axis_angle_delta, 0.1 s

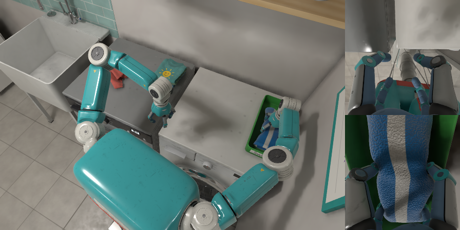R 650 -323 898, 8 1 -100, -58 -81 -6, 95, tips 0 -56 123, 50 0 123, 0 53 123, -49 0 123. L 315 111 1004, 0 0 -100, 82 -57 0, 60, tips 0 37 123, 37 0 123, 0 -37 123, -37 0 123. Base. Camera -111 -249 1871, 45 32 -83, 59 -81 1

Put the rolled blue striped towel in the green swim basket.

right position: 0.0 -0.4 -0.9; rotation: -0.23 -0.31 0.92 0.1; gripper: 8.0; thumb: 0.0 2.3 -0.2; index: -3.1 0.0 -0.6; middle: 0.0 -3.5 -0.6; ring: 3.2 0.0 -0.7
left position: 0.0 0.0 0.0; gripper: 6.0; thumb: 0.0 0.0 0.0; index: 0.0 0.0 0.0; middle: 0.0 0.0 0.0; ring: 0.0 0.0 0.0
base: 0.0 0.0 0.0
